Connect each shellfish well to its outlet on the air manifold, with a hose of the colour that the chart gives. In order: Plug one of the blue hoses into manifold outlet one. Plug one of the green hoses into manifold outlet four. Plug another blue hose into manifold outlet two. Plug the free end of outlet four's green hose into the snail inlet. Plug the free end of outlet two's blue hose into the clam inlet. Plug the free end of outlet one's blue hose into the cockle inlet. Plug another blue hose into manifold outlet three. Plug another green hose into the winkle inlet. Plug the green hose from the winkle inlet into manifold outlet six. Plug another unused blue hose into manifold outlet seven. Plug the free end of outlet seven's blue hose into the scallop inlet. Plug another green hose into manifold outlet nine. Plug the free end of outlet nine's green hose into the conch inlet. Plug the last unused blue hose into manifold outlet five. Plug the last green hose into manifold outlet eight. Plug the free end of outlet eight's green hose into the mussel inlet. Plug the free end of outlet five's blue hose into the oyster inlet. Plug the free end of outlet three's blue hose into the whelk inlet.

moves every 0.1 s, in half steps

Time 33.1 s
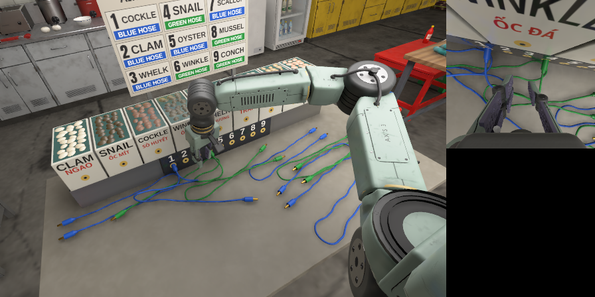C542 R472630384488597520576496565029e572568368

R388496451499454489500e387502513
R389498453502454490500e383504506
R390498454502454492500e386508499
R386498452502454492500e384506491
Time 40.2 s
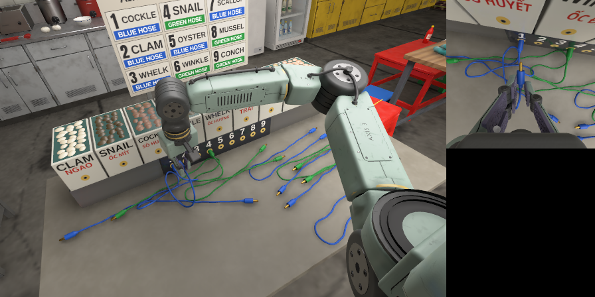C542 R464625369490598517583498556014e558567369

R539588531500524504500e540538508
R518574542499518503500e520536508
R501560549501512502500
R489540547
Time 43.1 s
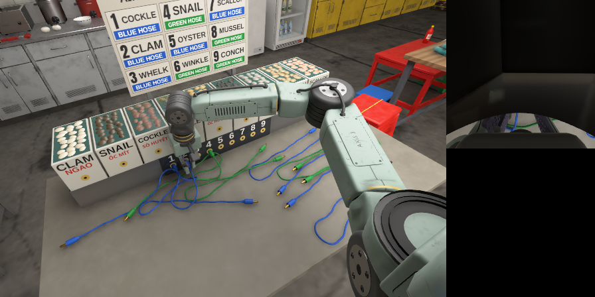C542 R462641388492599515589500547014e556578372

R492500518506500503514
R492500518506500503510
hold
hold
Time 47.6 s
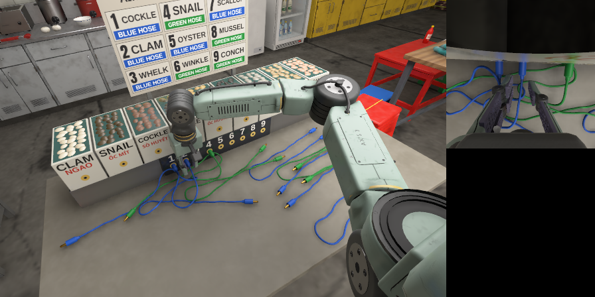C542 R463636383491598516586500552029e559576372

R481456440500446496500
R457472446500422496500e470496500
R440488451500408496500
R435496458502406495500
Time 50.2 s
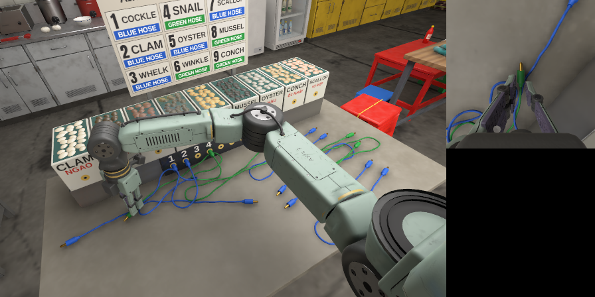C542 R423645352493600499411494546017e517588364

Re495500498
R500506500
R500504500500500500483
hold
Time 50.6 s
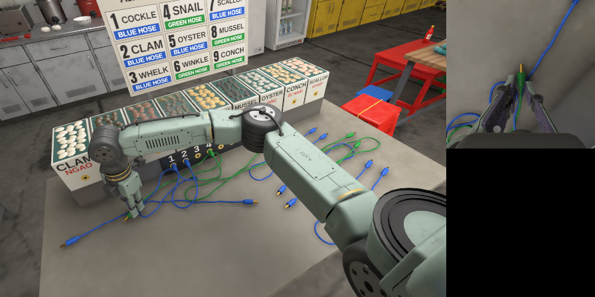C542 R423646352494600499411495546017e516588364

hold
hold
hold
hold
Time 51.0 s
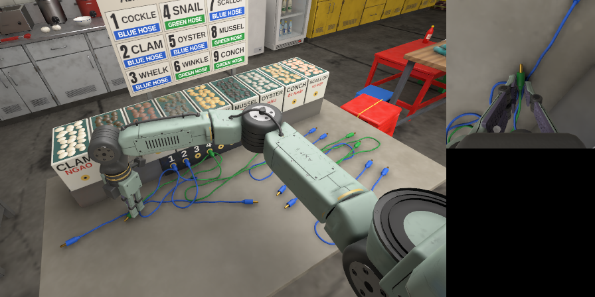C542 R423647352494600499411495546014e516588364

hold
hold
R498488501
R498472501
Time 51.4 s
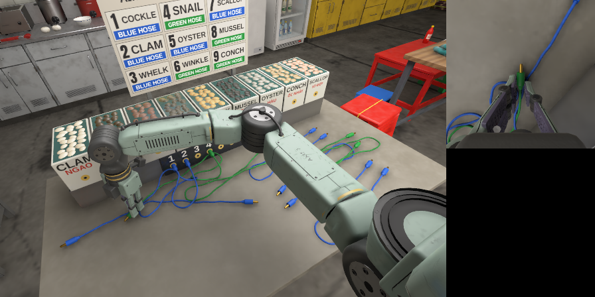C542 R423646352494600499411495546014e516588364

R498456501
R500448500
R500456500
R500470500
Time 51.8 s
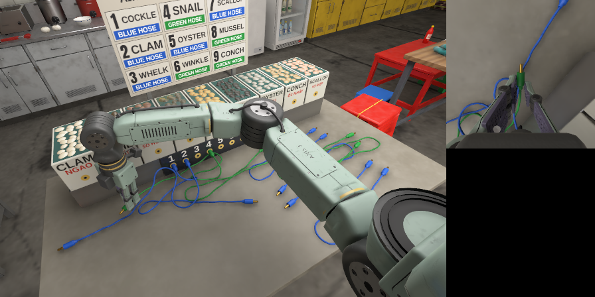C542 R423637352494600499411495546014e516584364

R500482500
Re504488498
hold
hold
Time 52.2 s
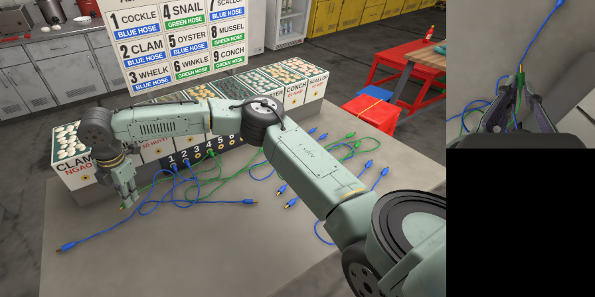C542 R423634352494600499411495546014e516582363

R500480500500504500500
R502462499500512500500
R504456498500534500500
R507462496497558499500
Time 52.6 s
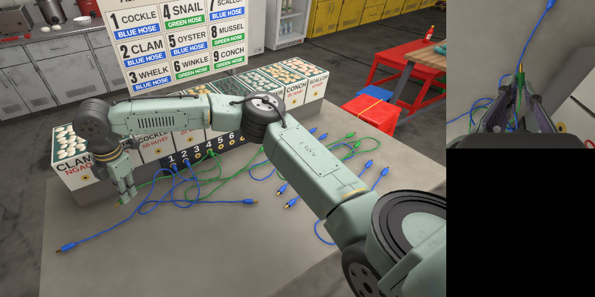C542 R423628352493600500417495556014e516579363

R510474497497572499500e506478499
R510480497498580501500e509476500
R509484495496582502500e509478500
R509486495496584502500e509482500
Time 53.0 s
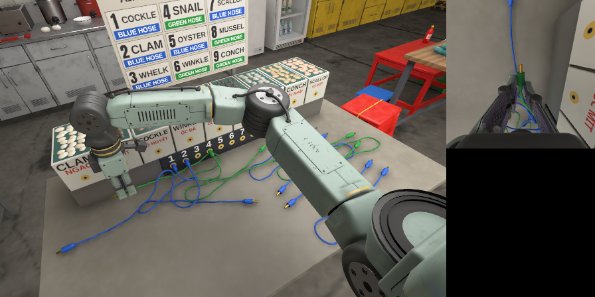C542 R425623351493600501459496591014e518574363

R510486497496586502500e508478498
R510486497496584502500e508478498
R510484497496584502500e508480498
R509484495498586501500e507478496
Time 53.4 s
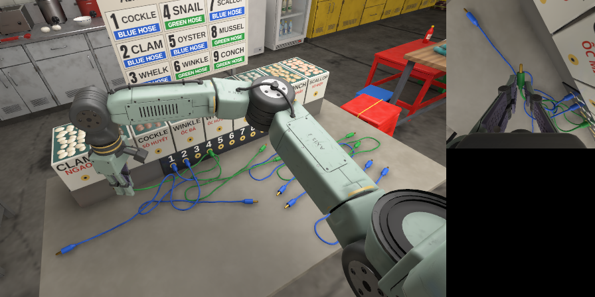C542 R427620351493600503519498598014e520570362

R509486495498584501500e506476494
R509486495499582503500e506476494
R507490501499574503500e503478494
R501492511499564503500
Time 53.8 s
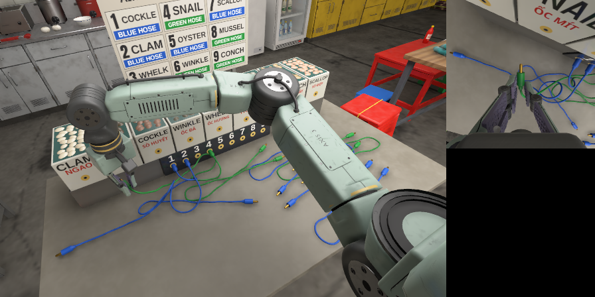C542 R429618350495600506570499571014e521565361

R489500531499552503500
R481510544500538500500
R478514548500522500500
R481512537
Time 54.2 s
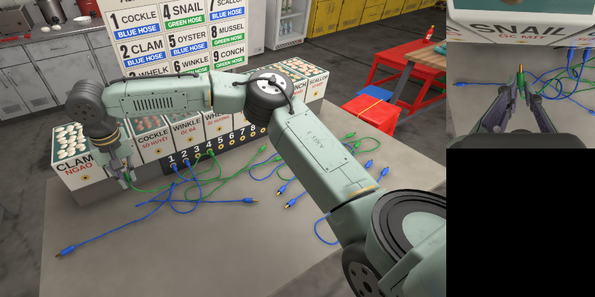C542 R426619358496600507588500548014e518566360

R491506521501502502500
hold
hold
R500500500
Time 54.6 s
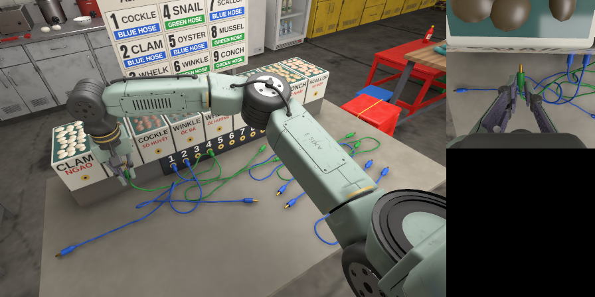C542 R424620361496600507588500547014e517567360

hold
R498500501
R492498511502500499500
R486498521
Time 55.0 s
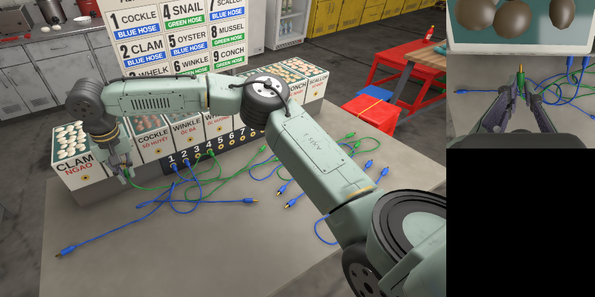C542 R423619362496600508588500547014e516567360

R485500524503500501500
R486500521e487498493
R490500519e490496494
R490498519
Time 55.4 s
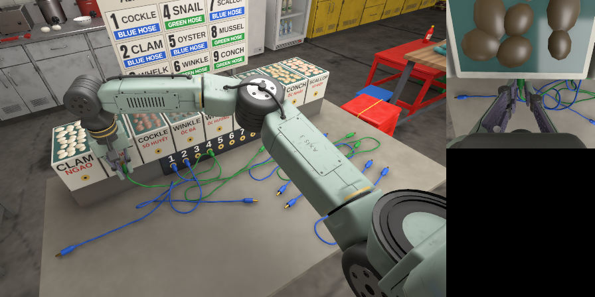C542 R421620366496600508588500547014e513568358

R488498520
R490500519
R492500515
hold
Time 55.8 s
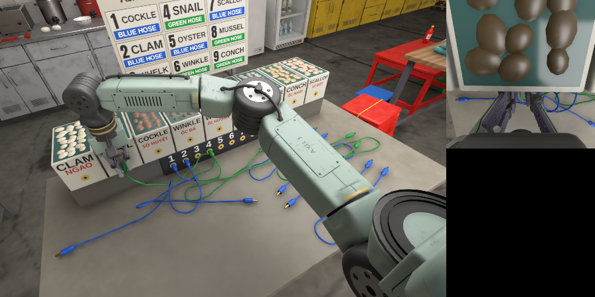C542 R420620368496600508588499547014e512568357

R496500509
hold
R495500507
R499500503
R501500497
hold
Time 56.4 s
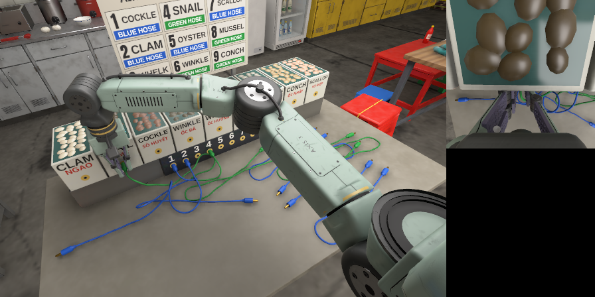C542 R420620368495599509588500547014e512568358

R501500497
hold
hold
R501500497500500500515
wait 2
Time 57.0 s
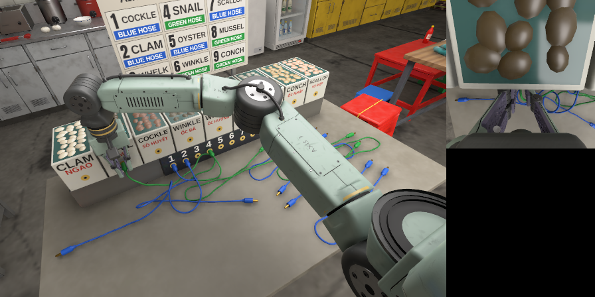C542 R420620368495599509588500548017e513568358

hold
hold
hold
R503492494
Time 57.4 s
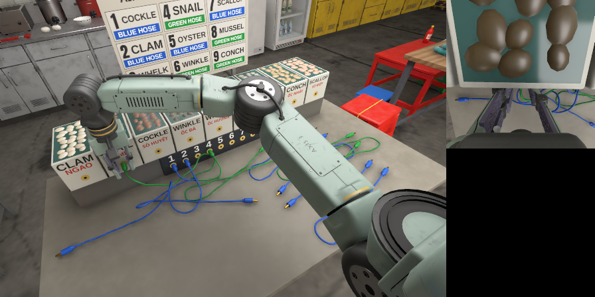C542 R420620368495599509588500547029e513568358

R509478479
R506468456500486500500
R493468431500462500500e497480490
R469488417503436501500e478490484
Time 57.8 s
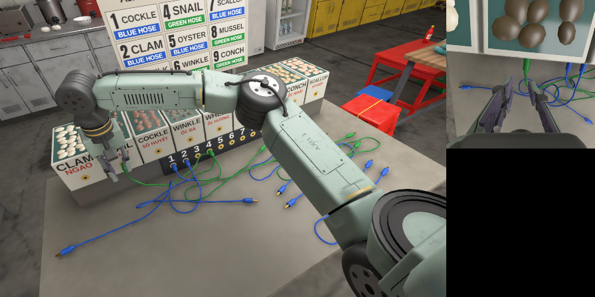C542 R420614359494599509581500558029e514565357

R444514416504416503500e458516481
R427536419502402504500e443534478
R421546424502398504500e440542473
R422546426500398504500e437544468
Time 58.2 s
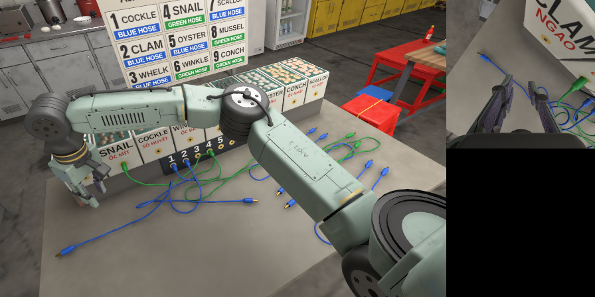C542 R407620342487599504527499596029e503570352

R425544427500400504500e436546461
R429546434498406505500e439546458
R439550442498420505500e449544459
R455550458500442504500e462536466
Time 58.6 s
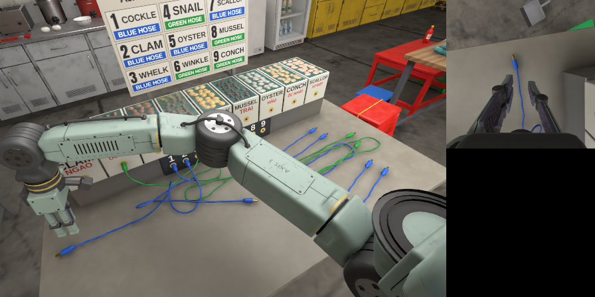C542 R392629328486599494462500592029e490580343

R474546477499468503500e478524480
R490532494499488503500e494514497
Re503512505
hold
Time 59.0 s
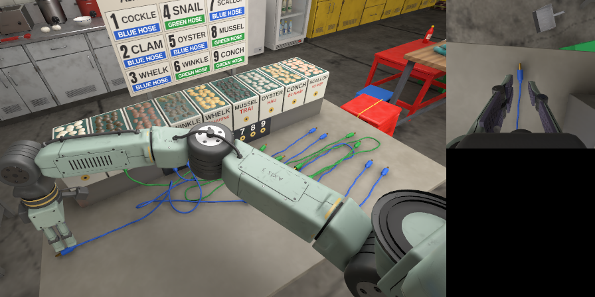C542 R389636325485599491448500586029e487584341

hold
hold
R499518498500498500500
R499534498500494500500
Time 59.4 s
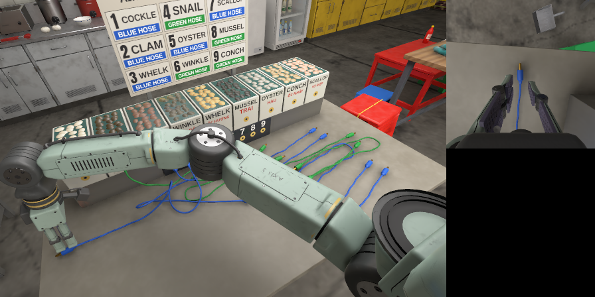C542 R389639324485598491448500585029e488585341

R499540498
R499538498500496500500
R500532500
R500528500
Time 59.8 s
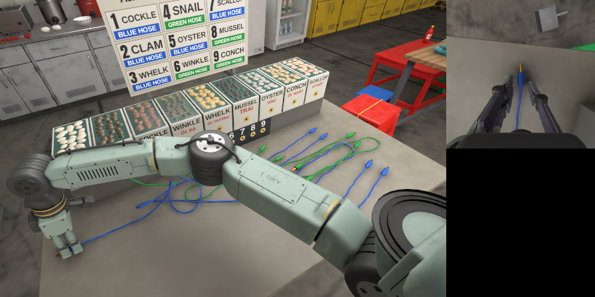C542 R389646324486598491445500584029e487589341

R500516500
R500506500
R500506500502500499471
Re502492499
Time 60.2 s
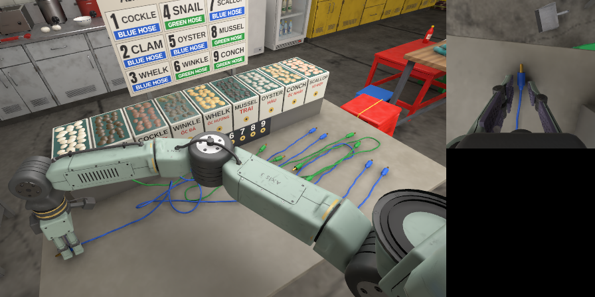C542 R389647324486599491445500584026e487590341

hold
hold
hold
hold
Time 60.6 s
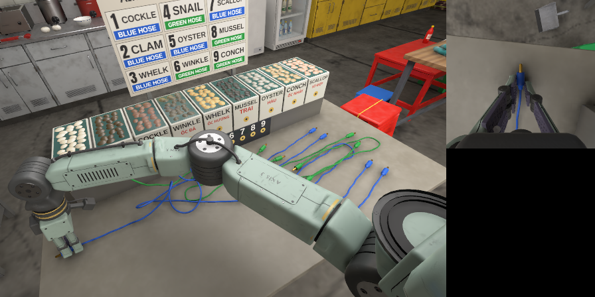C542 R389647324486599491445500584014e487589341

hold
R499504503
R499496503
R499482503
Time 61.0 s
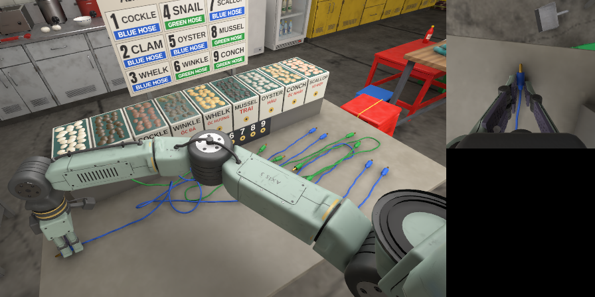C542 R389647324486599491445500584014e487589341

R500464500
R500450500
R500450500
R500460500
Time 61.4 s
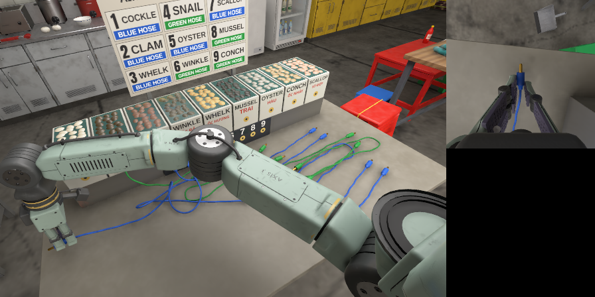C542 R389637324486599491445499584014e487585341

R499478498
R499490498
hold
hold
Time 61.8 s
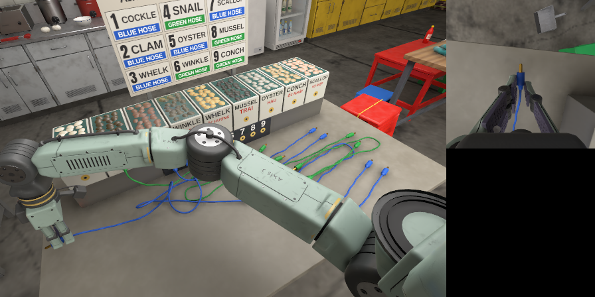C542 R389635324486599491445500584014e487584340

R502478504498504501500
R505458504498514501500
R515452510500538500500e517462511
R522460516500562500500
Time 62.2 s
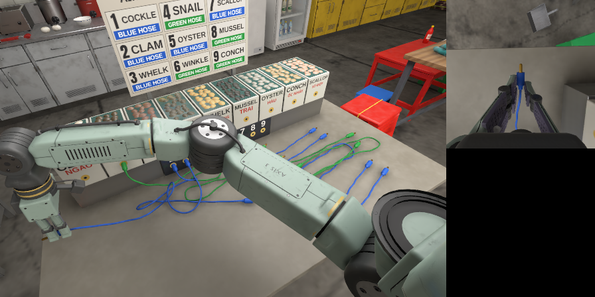C542 R391627326484599494462499593014e489580341

R527468522498578501500
R530474523498584501500
R533480523499586503500e529466521
R532480522501586502500
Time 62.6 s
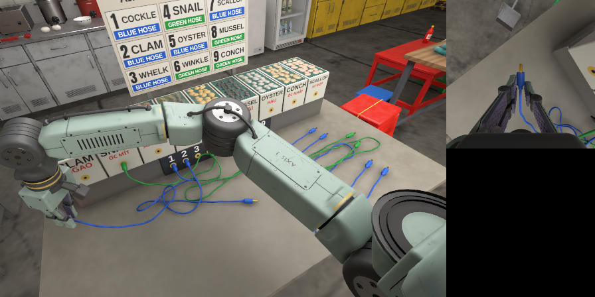C542 R397622330481598504522500598014e496573347

R533480523500588500500
R531480524500586500500e514472501
R526482527501580502500e511472499
R520488530501572502500e504478495
